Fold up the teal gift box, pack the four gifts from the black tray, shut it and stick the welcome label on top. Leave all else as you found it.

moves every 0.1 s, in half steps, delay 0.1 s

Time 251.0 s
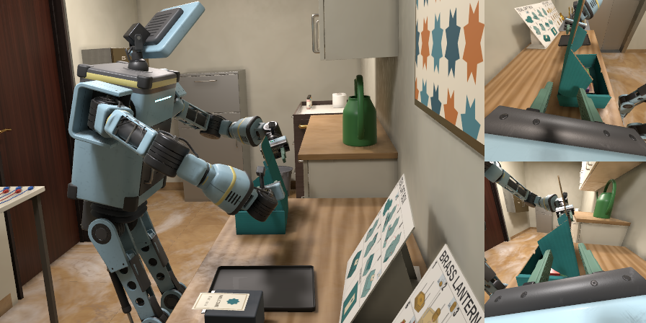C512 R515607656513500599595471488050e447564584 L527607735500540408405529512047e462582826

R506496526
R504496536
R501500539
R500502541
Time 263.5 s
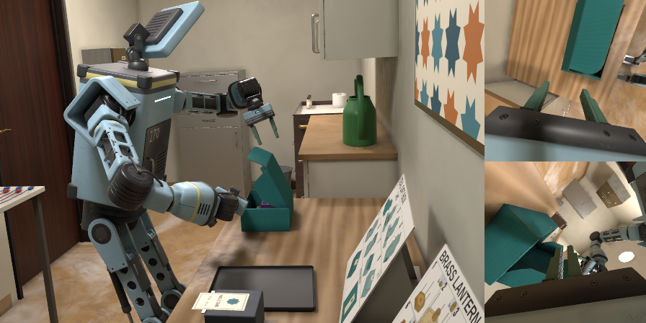C512 R488618671509518598413454516003e425580577 L520583734532591476407536512060e482558817

R535510469436482473500 L489468391514496493500e564462379
R537508468436482473500 L496484381511496494500e551450378
R544510469440484472500e556424511 L499494378509496495500e539448376
R552514470447486476500e555438519 L502496377509496495500e527446375
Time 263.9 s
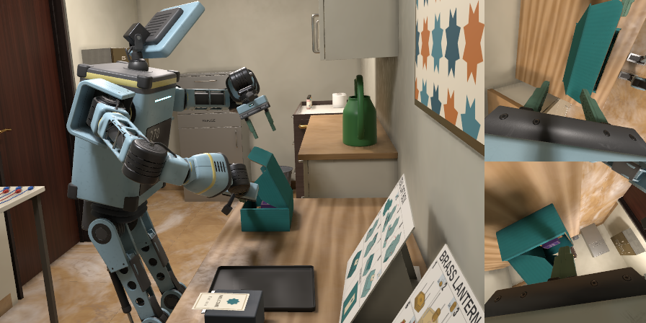C512 R495621665505558581404482519000e436564575 L517575711537592487409539513060e496549791

R567526474463490484500 L502496377509496495500e514458369
R587534478478494491500 L501492383507496494500e501472374
R600548484 L501498426e496488422
R606550490496500498500 L502500475501500498500
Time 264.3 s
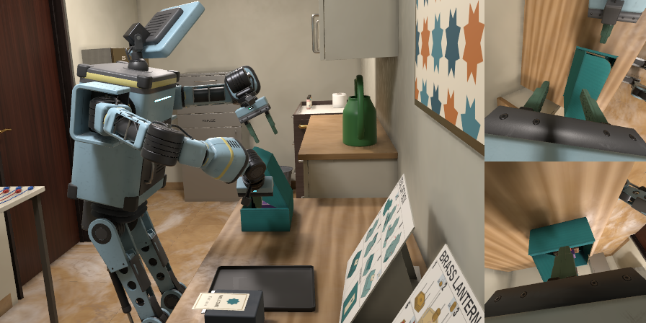C512 R507625660508577563401499514000e447557582 L517574688541591493410541513060e499540764

R601552503
R588546518
R556538543500500500500
R525526565
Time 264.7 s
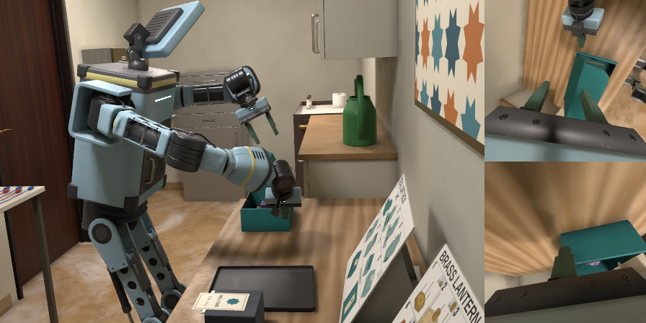C512 R531637660508579561401500514000e460566599 L518574682542591495410542513060e499540760

R497514553 L498500499
R482508527
R484502508
hold
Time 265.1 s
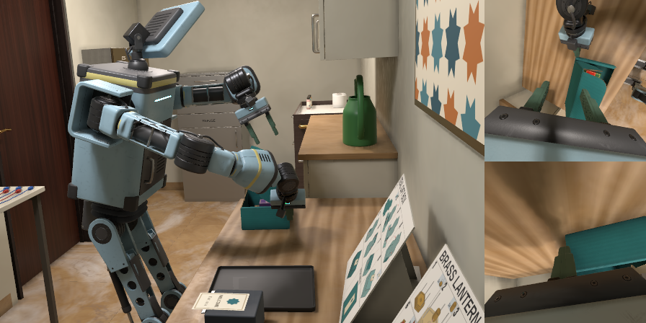C512 R532640669508579561401500514000e463569606 L518574682542591495410542513060e499540760

hold
hold
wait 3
L501500503
hold
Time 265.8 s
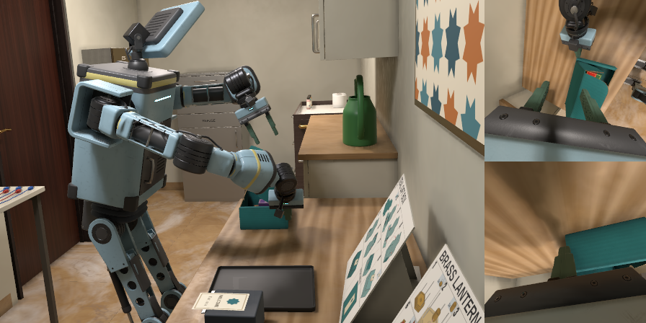C512 R532640670508579561401500514000e463569605 L518574682542591495410542513060e499540760

hold
hold
R516500503500498500500 L489514511500498500500
R529500508500496500500 L477530523
R524500525500496500500 L475538528500496500500
